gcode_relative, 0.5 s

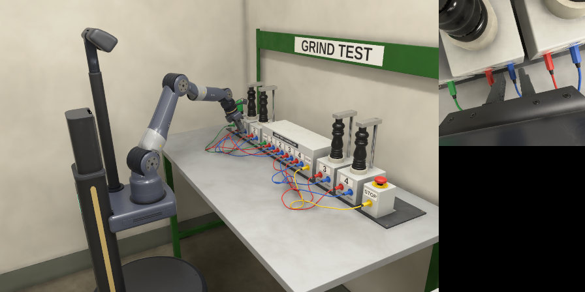R 652 209 920, 42 0 -91, 0 -100 0, 28. Base. Camera -246 -1477 1581, 38 85 -37, 90 -43 -5

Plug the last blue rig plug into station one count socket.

G91 G1 X-89.0 Y0.1 Z71.2 A-0.2 B-0.1 C0.0 S79.3
